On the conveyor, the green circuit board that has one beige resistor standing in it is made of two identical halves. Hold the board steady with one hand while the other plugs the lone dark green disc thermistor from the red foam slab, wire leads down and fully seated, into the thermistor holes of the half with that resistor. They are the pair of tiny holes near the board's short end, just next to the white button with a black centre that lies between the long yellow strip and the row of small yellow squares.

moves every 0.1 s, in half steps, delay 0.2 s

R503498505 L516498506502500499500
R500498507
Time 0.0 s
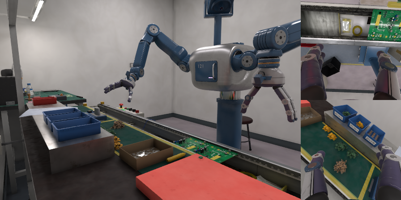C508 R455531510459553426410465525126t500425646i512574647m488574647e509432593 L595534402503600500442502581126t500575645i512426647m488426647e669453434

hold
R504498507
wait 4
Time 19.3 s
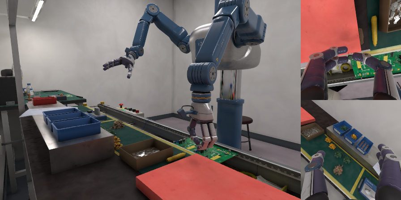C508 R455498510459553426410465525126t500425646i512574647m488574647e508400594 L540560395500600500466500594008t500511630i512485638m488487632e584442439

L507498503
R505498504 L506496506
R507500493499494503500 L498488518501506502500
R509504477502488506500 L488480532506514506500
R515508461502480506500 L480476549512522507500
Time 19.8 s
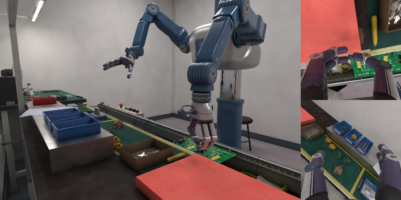C508 R455499509460553425410464523126t500425646i512574647m488574647e508399593 L539559397499600501467499594008t500511630i512485638m488487632e583441440

R525512450502474506500 L475474560514528510500
R537520447502472503500 L471474565514532515500
R545522452503472501500 L471476565514532515500
R550524455503472498500 L472476566514532515500
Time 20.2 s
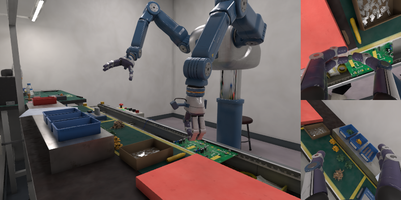C508 R460502498471553420408461507126t500425646i512574647m488574647e509400579 L533554408493599510487489598008t500511629i512485638m488487632e582435443

R550526460505472497500 L472478566513532516500
R555528464506470494500 L472480566512532518500
R556528468506472494500 L473482565510530519500
R561532472507472493500 L475482567510530519500
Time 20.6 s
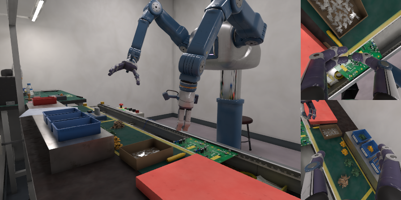C508 R470508488490557418408463486126t500425646i512574647m488574647e511403566 L526550422486597521512480597008t500511629i512485638m488487632e579431447

R563532475509472492500 L475482564509530521500
R562532481508474490500 L477484560507530522500
R563532483510476489500 L477484560505530523500
R565534486511476491500 L480486561504530524500
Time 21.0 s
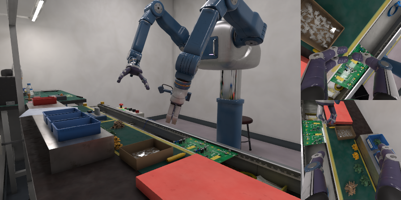C508 R483515483509562422411470466126t500425646i512574647m488574647e513407555 L520547436478593530536479591008t500511629i512485638m488487632e577427451

R566534490511476491500 L481486558502530525500
R566534495512476490500 L481486555500528526500
R564532499514476488500 L483488554498528525500
R563532502515476490500 L486490552496528527500
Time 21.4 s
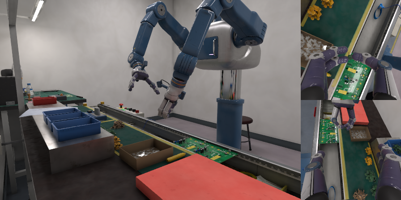C508 R496523480527567431417481448126t500425646i512574647m488574647e516411546 L515544447470588537558486581008t500511629i512485638m488487632e574425456

R560530504515478490500 L487490549495526525500
R557528506513480491500 L489492541494522523500
R550524508512482492500 L491494534494520520500
R540518507510486493500 L497494528495516518500
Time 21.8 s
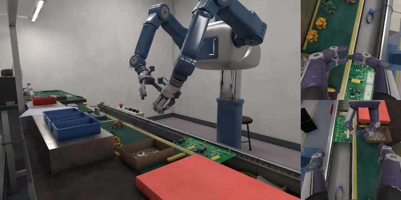C508 R508530481542572445425493434126t500425646i512574647m488574647e520416538 L511543457462584539573501569008t500511629i512485638m488487632e571423461

R528510506507490496500 L500494522496512512500
R518504505 L502498513497506507500
hold
L503498505
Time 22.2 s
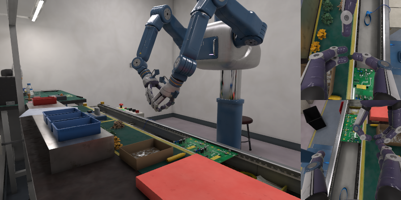C508 R514533482548573452431499428126t500425646i512574647m488574647e522418535 L510542461459582540578510562008t500511630i512485638m488487632e570422463

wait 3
R508496502
hold
R508496502
hold
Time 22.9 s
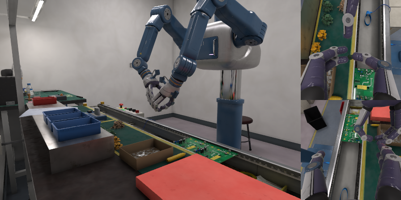C508 R515533482549573452430499428126t500425646i512574647m488574647e522418535 L510542461458582540578510562008t500511630i512485638m488487632e571422463

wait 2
Li500494502
hold
Li500494502
Li500494502
